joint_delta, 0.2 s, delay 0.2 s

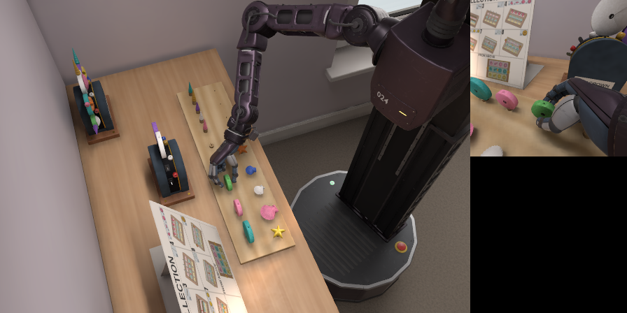R joints 34 67 -78 104 -14 -20 139, 455 -225 45, 22 60 -77, 94 -34 1, 27, tips 13 20 104, 20 59 105, 5 59 105, -8 34 56, -18 33 50. Torso joints 696. Base. Camera 863 303 1215, -34 -42 -84, -77 64 0

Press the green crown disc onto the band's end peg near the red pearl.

R501500500500500500500490t500506500i500495500m500494500r500500500l500500500
